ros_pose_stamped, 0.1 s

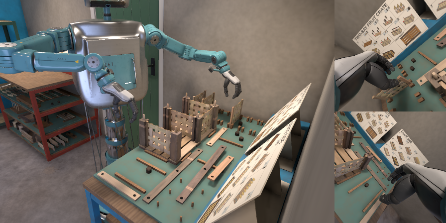R 478 -102 279, 0 0 -100, 82 58 0, 50, tips 15 14 125, 21 79 126, 4 79 126. L 398 560 219, 2 0 -100, -92 -39 -1, 26, tips 15 -27 125, 24 -67 126, 7 -67 126. Base. Camera 1197 -357 655, -77 48 -43, 52 86 2
right_pose: {position: {x: 0.4778, y: -0.1015, z: 0.2795}, orientation: {x: -0.459, y: -0.888, z: 0.000, w: 0.003}}
right_gripper: {position: 0.0500}
right_thumb: {thumb_x: 0.0151, thumb_y: 0.0140, thumb_z: 0.1247}
right_index: {index_x: 0.0209, index_y: 0.0789, index_z: 0.1256}
right_middle: {middle_x: 0.0045, middle_y: 0.0790, middle_z: 0.1258}
left_pose: {position: {x: 0.3979, y: 0.5596, z: 0.2193}, orientation: {x: -0.833, y: 0.554, z: -0.007, w: 0.003}}
left_gripper: {position: 0.0256}
left_thumb: {thumb_x: 0.0146, thumb_y: -0.0266, thumb_z: 0.1246}
left_index: {index_x: 0.0237, index_y: -0.0672, index_z: 0.1259}
left_middle: {middle_x: 0.0066, middle_y: -0.0672, middle_z: 0.1258}
base: {forward: 0.0000, left: 0.0000, turn_left: 0.000}

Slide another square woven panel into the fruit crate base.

right_pose: {position: {x: 0.4779, y: -0.1015, z: 0.2795}, orientation: {x: -0.459, y: -0.888, z: 0.000, w: 0.003}}
right_gripper: {position: 0.0498}
right_thumb: {thumb_x: 0.0149, thumb_y: 0.0142, thumb_z: 0.1247}
right_index: {index_x: 0.0209, index_y: 0.0791, index_z: 0.1256}
right_middle: {middle_x: 0.0045, middle_y: 0.0790, middle_z: 0.1257}
left_pose: {position: {x: 0.3926, y: 0.6091, z: 0.2084}, orientation: {x: -0.831, y: 0.557, z: -0.003, w: 0.003}}
left_thumb: {thumb_x: 0.0148, thumb_y: -0.0270, thumb_z: 0.1245}
left_index: {index_x: 0.0237, index_y: -0.0667, index_z: 0.1259}
left_middle: {middle_x: 0.0065, middle_y: -0.0668, middle_z: 0.1258}
base: {forward: 0.0000, left: -0.0001, turn_left: 0.000}
